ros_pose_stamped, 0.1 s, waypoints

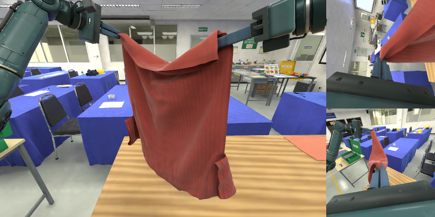R 461 -135 1471, 67 68 -29, 73 -68 9, 3. L 691 177 1509, 74 -62 -26, -20 17 -97, 4. Base. Head 0 24. Camera 122 0 1455, 91 0 -41, 0 -100 0
right_pose: {position: {x: 0.4613, y: -0.1352, z: 1.4710}, orientation: {x: -0.726, y: -0.344, z: -0.559, w: 0.205}}
right_gripper: {position: 0.0025}
left_pose: {position: {x: 0.6905, y: 0.1768, z: 1.5090}, orientation: {x: -0.334, y: 0.720, z: -0.550, w: 0.259}}
left_gripper: {position: 0.0037}
base: {forward: 0.0000, left: 0.0000, turn_left: 0.000}
head: {pan: 0.001, tilt: 0.421}

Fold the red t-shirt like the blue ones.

right_pose: {position: {x: 0.4605, y: -0.1376, z: 1.4851}, orientation: {x: -0.740, y: -0.338, z: -0.531, w: 0.235}}
right_gripper: {position: 0.0000}
left_pose: {position: {x: 0.6927, y: 0.1816, z: 1.5018}, orientation: {x: -0.322, y: 0.726, z: -0.554, w: 0.250}}
left_gripper: {position: 0.0000}
base: {forward: 0.0001, left: 0.0002, turn_left: 0.000}
head: {pan: 0.001, tilt: 0.424}
